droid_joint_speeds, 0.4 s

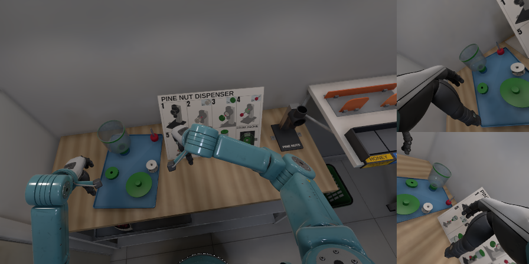R joints 50 29 -45 120 30 -100 49, 473 -130 223, 0 0 -100, 99 11 0, 87, tips 15 -4 124, 21 97 126, 4 98 125. L joints 32 12 -18 113 8 -101 23, 505 184 190, 0 0 -100, -100 -3 0, 87, tips 15 4 124, 21 -97 126, 4 -98 125. Torso joints 399. Base. Camera 138 -70 836, 52 -18 -84, -36 -93 -3

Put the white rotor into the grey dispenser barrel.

[0.04, -0.32, -0.28, -0.79, 0.05, 0.81, -0.65, 0.39, 0.001, 0.037, 0.000, 0.000, -0.026, 0.000, 0.000, -0.016, 0.000, 0.06, 0.03, -0.19, -0.58, -0.08, 0.49, 0.25, 0.29, 0.001, -0.013, 0.000, 0.000, 0.011, 0.000, 0.000, 0.008, 0.000, 0.000, 0.000, 0.000, 0.000]
